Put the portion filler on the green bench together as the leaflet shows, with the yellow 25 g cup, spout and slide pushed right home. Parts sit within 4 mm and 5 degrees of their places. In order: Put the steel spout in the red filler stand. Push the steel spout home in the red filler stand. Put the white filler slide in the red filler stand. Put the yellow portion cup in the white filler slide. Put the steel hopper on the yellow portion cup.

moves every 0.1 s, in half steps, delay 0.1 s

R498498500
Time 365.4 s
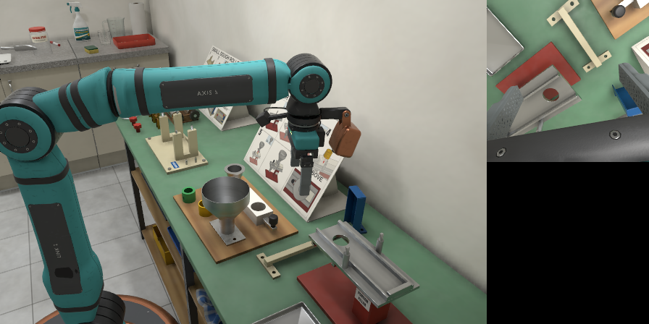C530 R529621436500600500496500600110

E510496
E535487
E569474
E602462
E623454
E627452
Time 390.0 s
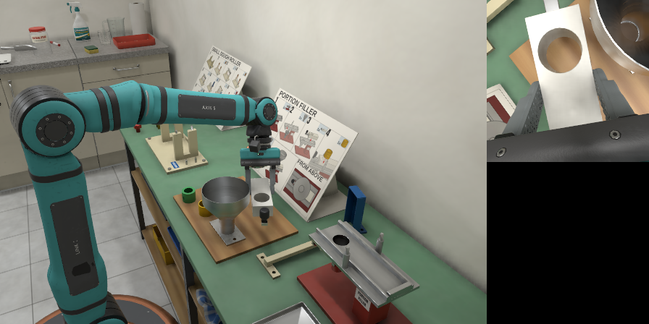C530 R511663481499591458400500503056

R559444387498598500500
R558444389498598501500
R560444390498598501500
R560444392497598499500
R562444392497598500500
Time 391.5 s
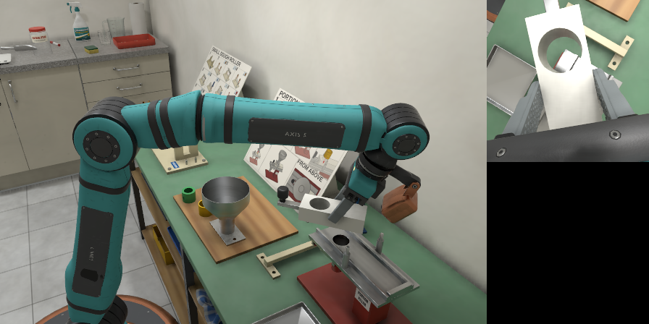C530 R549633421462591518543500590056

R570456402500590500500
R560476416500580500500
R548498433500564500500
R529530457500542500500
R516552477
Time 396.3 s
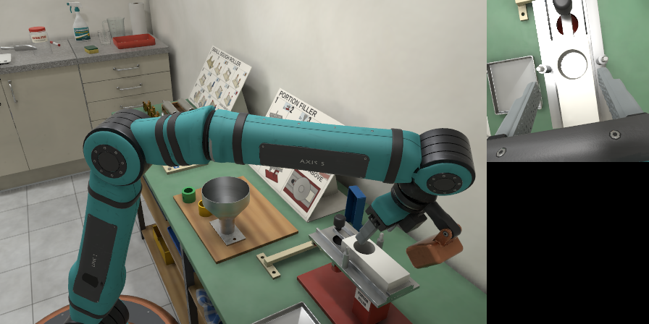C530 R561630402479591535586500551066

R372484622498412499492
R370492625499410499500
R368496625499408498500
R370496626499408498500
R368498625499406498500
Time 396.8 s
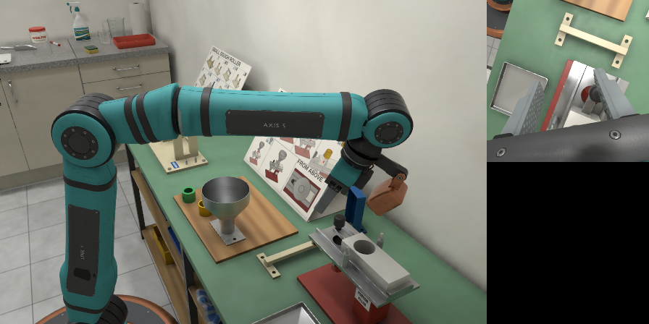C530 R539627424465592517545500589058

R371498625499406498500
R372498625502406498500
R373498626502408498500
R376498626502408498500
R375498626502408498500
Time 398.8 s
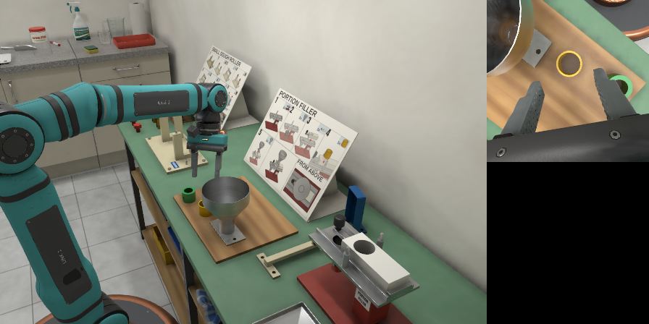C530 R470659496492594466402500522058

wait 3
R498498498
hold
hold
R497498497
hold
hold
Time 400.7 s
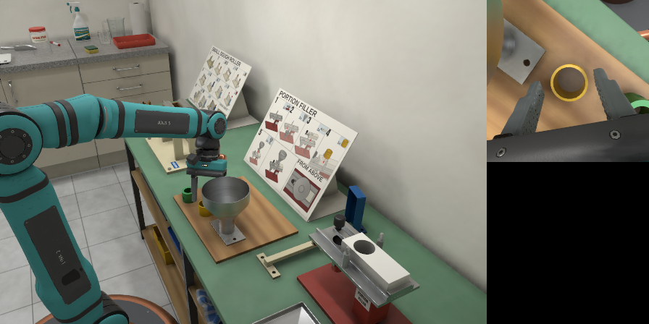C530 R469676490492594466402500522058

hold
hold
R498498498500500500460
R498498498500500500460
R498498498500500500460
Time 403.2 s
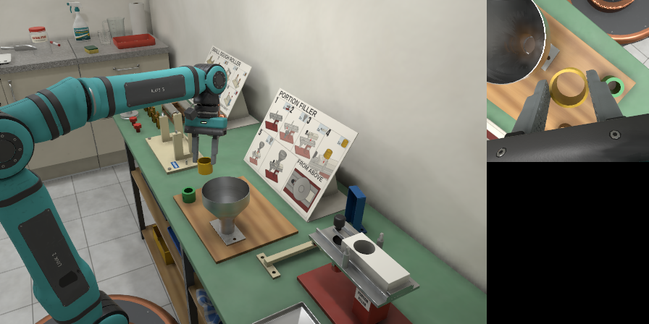C530 R471639492492594467403500523042

R573442391503504503500
R588468368503504503500
R597484357502504501500
R603494351504504501500
R603498348504504501500
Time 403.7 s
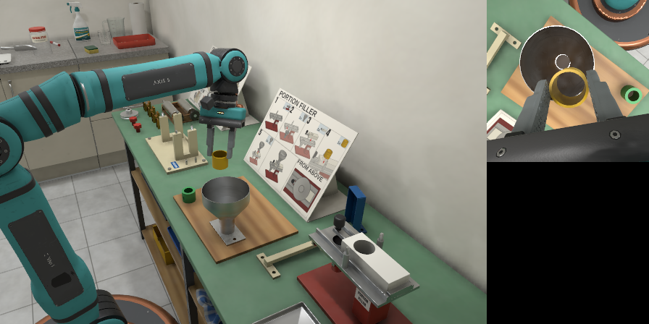C530 R484628472489595470403497525042

R607500348504504501500
R608500349502504501500
R615500352503504503500
R620500356503504503500
R627500362505504503500
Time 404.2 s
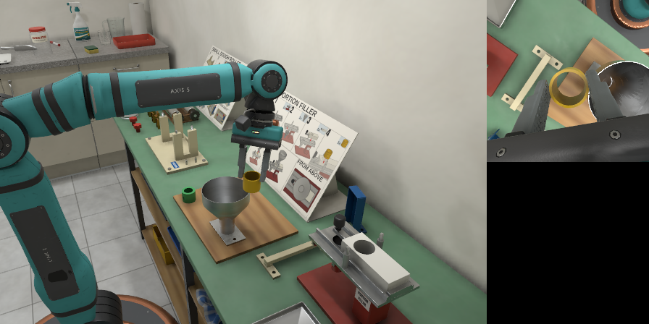C530 R505627444487596474404494528042

R632500367504504501500
R638500377502504501500
R645500385502504501500
R651502394503504501500
R654502405503504501500
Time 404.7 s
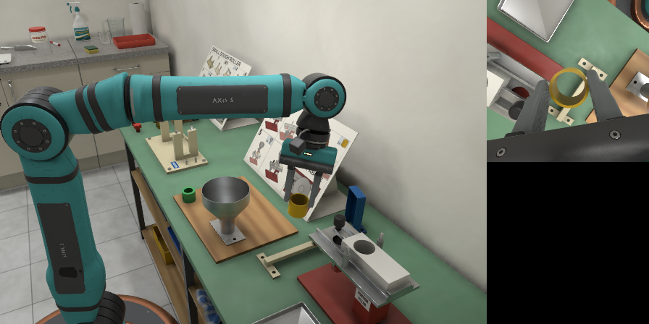C530 R530627420484596478405491530042

R646504419503504501500
R630508436503502501500
R595516455
R562524472
R530522488500500500500
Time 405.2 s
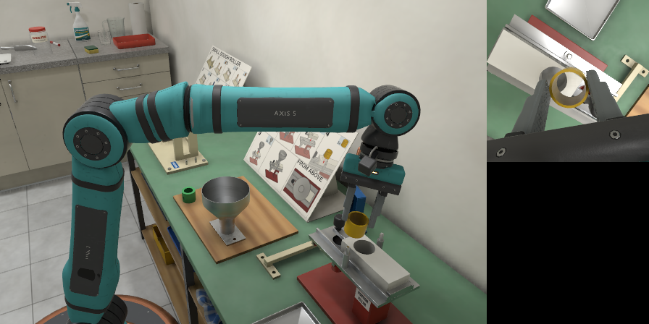C530 R557628405482597481406489532042

hold
R504506499
hold
hold
hold
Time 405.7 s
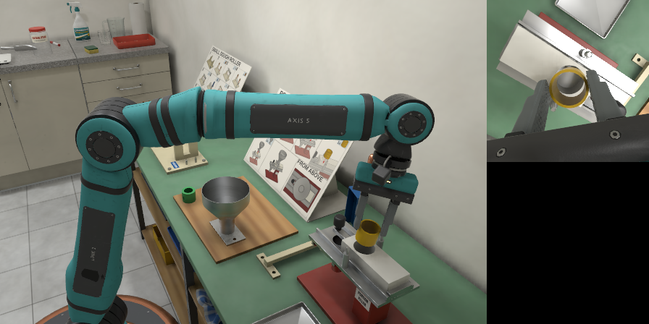C530 R561632403482597481406489532042

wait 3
R499496503
hold
hold
R497512503
R498524505499500498500
R498532505
R497528503
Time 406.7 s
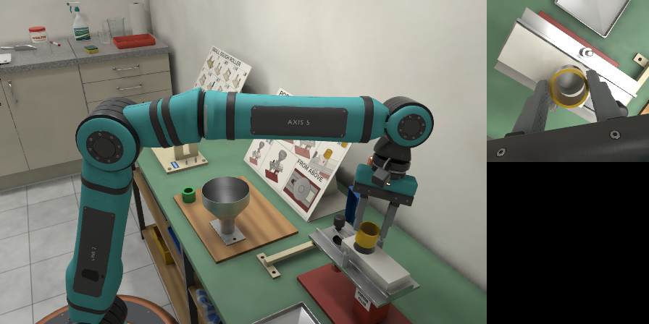C530 R561634404482597481406489532042

R499518498
R501510496
R501506497495500498500
R498506501490500495500
R497506503487500494500
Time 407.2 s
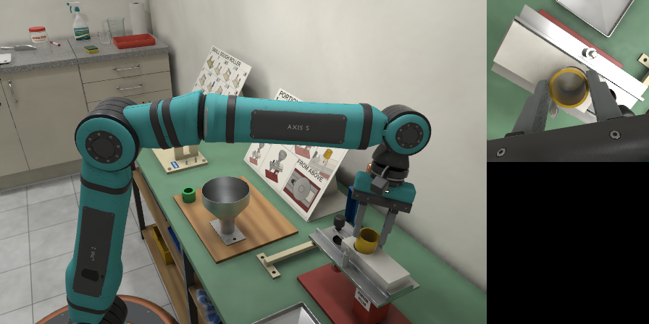C530 R562637403483597480406490532042

R496506506484500491500
R496506506482500491500
R494508506482500491500
R494516506487500494500
R496524506492500494500
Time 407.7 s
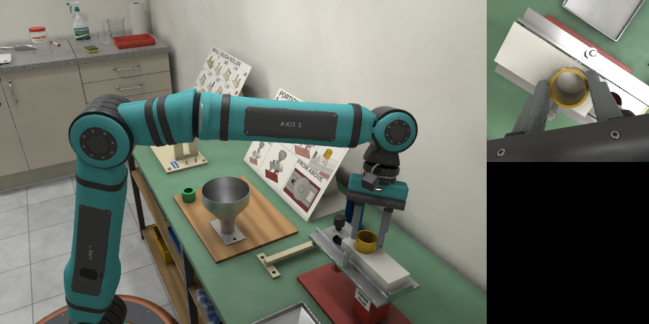C530 R561639404488595470406498533042

R497526503
R498524501
hold
hold
hold
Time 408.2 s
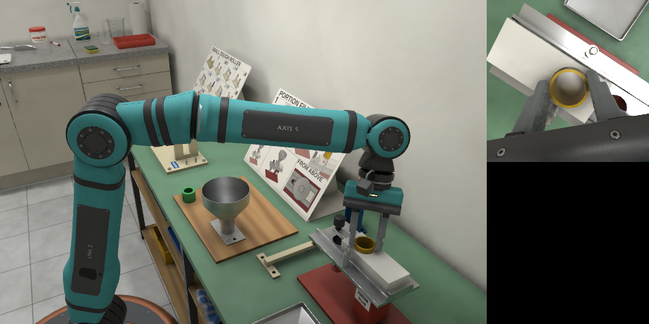C530 R561644405489594467406501533042

hold
R498498501500500500510
R498498501500500500508
hold
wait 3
R498476501
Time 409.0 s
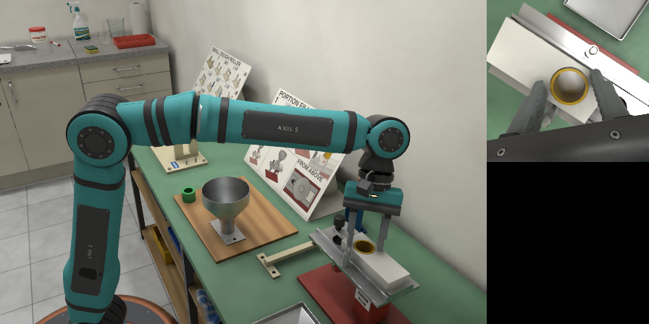C530 R561644405489594468406501533050

R496456501
R489442506500502500500
R477446514502506499500
R451464534506514498500
R422482556511524496500
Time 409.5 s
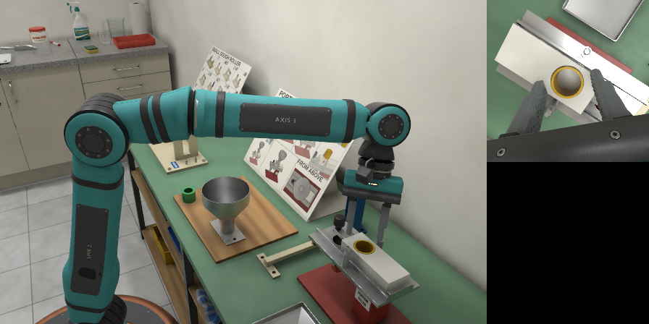C530 R559636406489594468406501534050

R390494582515534494500
R364500600518542490476
R351502612519546489500
R344502616520548487500
R342504617520550487500
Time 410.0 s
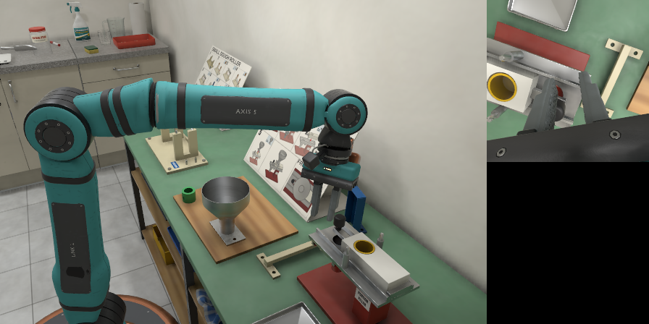C530 R538636422488597480417501556026

R343504617520550486500
R344504615519550485500
R346504614517548484500
R358504605515544484500
R374508593514540486500
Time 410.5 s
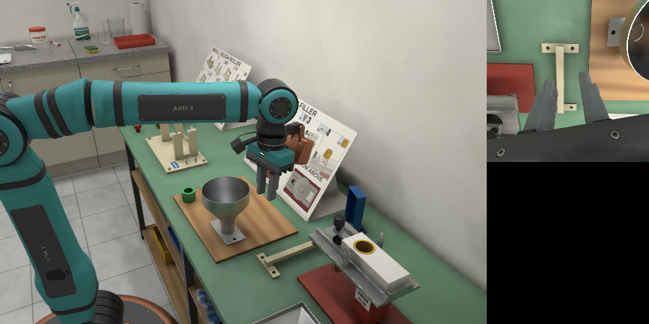C530 R508637444494600494439501579026

R408518569511530488500
R440526545507520493500
R468524523
hold
hold
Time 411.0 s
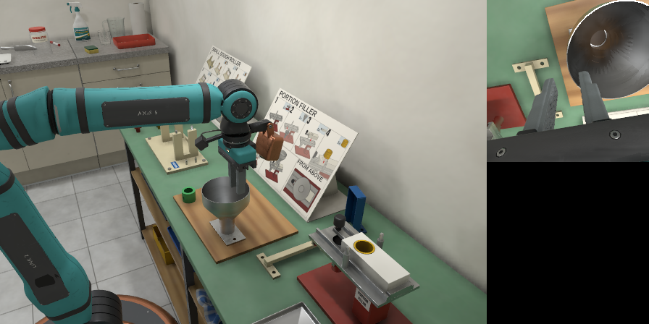C530 R494641455500600499453501588026

hold
hold
hold
R498512499
R498526499
R498544499
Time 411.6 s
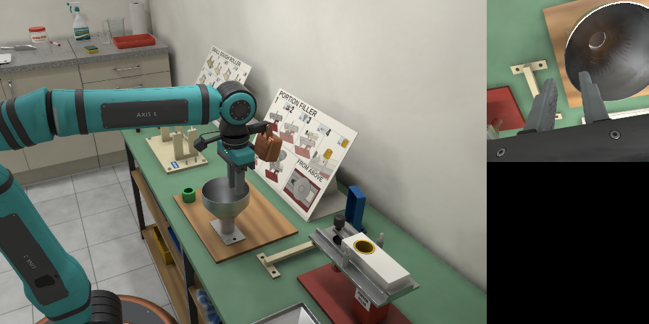C530 R493642456500600500453500588026

R500556500503500499500
R500560500
R498558499
R497552501
R497542501
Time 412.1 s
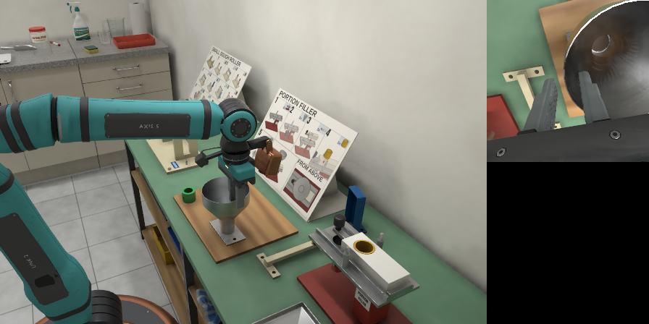C530 R493652456500600501453499588026

R497528501
hold
R498504499
hold
R498498499500500500474
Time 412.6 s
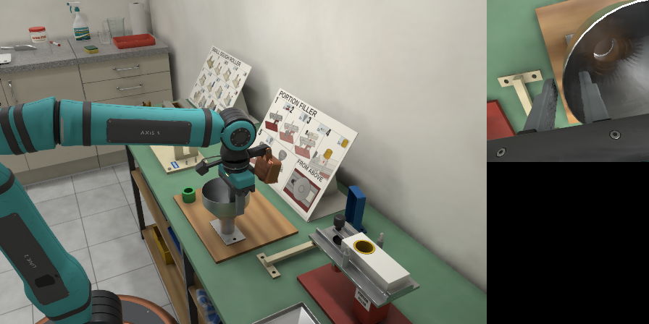C530 R493657456500600501453499588026

hold
hold
hold
hold
hold
R498478499
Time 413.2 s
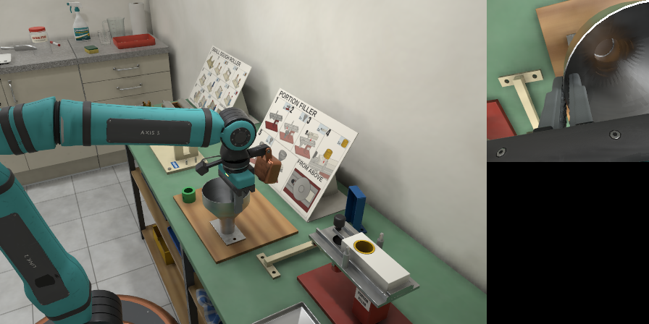C530 R493657456500600500453500588006

R499460497500502500500
R507440490500508500500
R518428478502518501500
R540414458502534501500
R559402440502550501500
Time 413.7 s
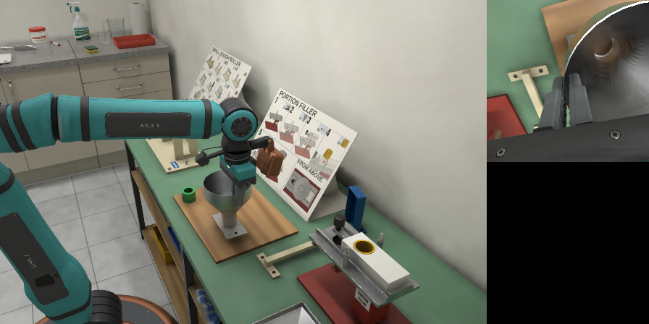C530 R495649454500600500458500591006

R573390423502564501500
R582382413500572500500
R587378405500576500500
R589376403500578498500
R592378401500580498500
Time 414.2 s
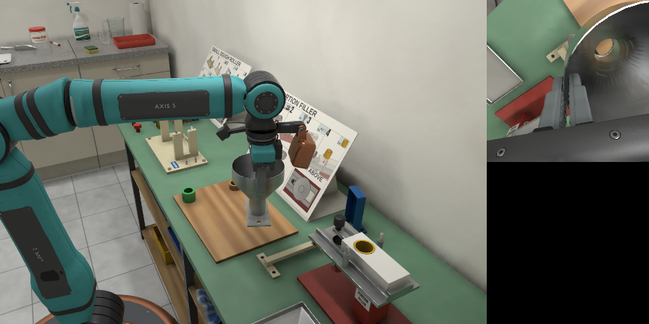C530 R510629439500600500499500600006

R594382400500582498500
R597388396500584500500
R600396393500586500500
R602410389502590499500
R605430387502590499500
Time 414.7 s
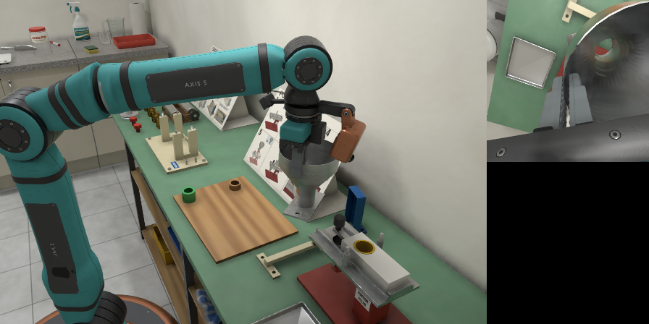C530 R528608420500600500552500585006

R599462394502586499500
R589492404500576500500
R565518429500558500500
R542530454500538500500
R520524477
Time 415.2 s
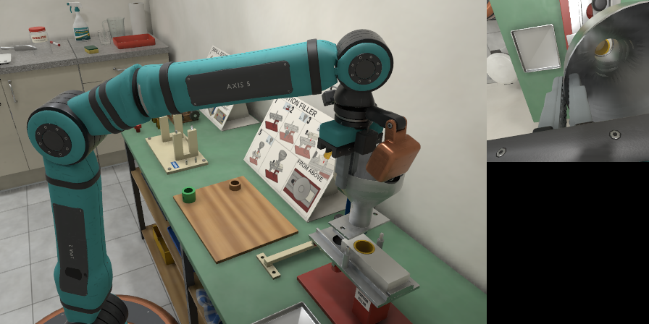C530 R545604401499600500587501548006

hold
hold
R499498502
R499496502502500496500
R499496502
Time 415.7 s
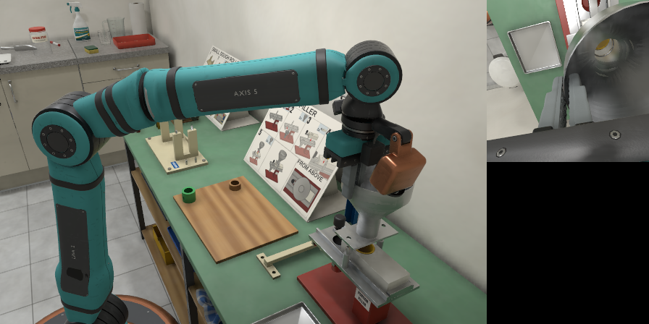C530 R547607399499600500590501544006

hold
R499498502
R498508504500498496500
R500520504
R498524504
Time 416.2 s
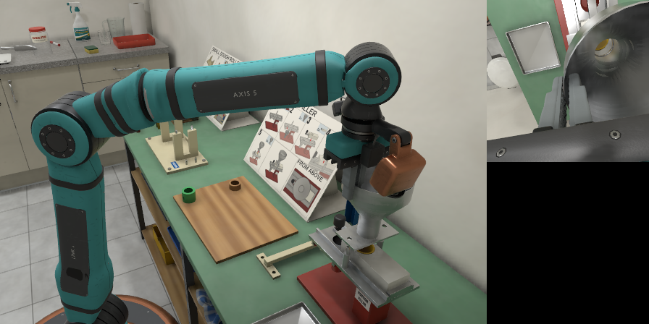C530 R547608399500600500590500544006

R499522502502498496500
R499520502
R499520502
R499522502
R499524502
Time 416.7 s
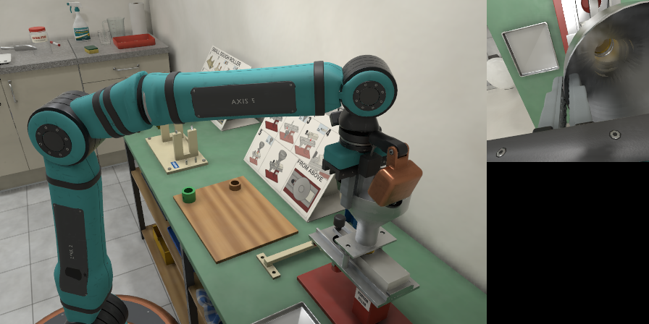C530 R547613399501600500589500545006

R499516502
hold
hold
hold
hold
R499500502501500498518
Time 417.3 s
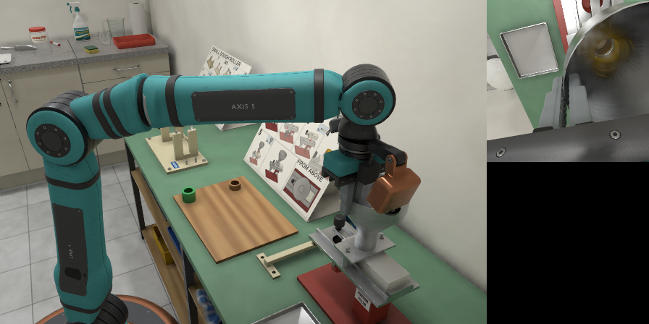C530 R547616399500600500589500545006

hold
hold
hold
R497498501500500500500
hold
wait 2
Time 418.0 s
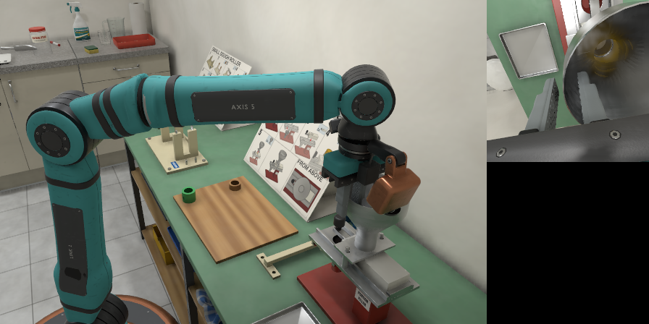C530 R548616399501600500589499545024

R497474501
R497452501
R494432499
R485428495500500500540
R460436482500500500540
R430448469500500500540
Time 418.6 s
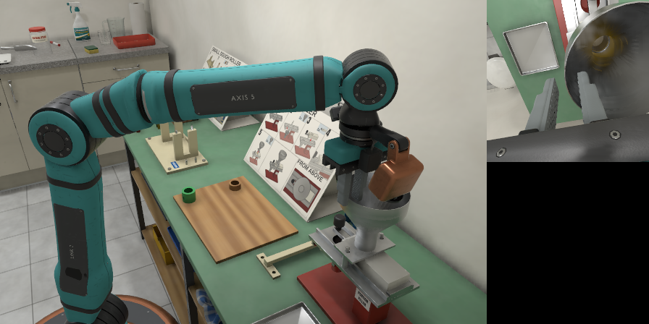C530 R547608399501600500589499545027

R398454453500500500521
R378456443
R387462448
R409470459
R445482477
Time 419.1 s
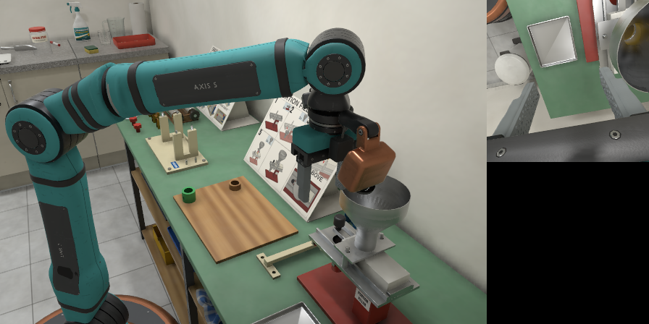C530 R530599391501600501589499545070

hold
hold
R494498499
hold
hold
